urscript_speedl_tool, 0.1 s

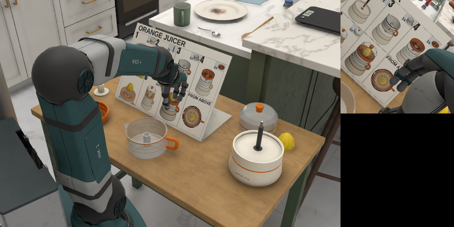R 3 679 984, -6 99 8, 55 -4 83, 40, tips 15 19 124, 24 74 125, 6 74 125. Base. Camera 879, 0 59 80, 100 1 0

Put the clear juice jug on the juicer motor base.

speedl(in_tool([0.136, -0.036, 0.121, 0.16, -0.23, -0.69]), a=5)
rq_move(150)
set_thumb([0.000, 0.000, 0.000])
set_index([0.000, 0.000, 0.000])
set_middle([0.000, 0.000, 0.000])
set_base([0.000, 0.000, 0.00])
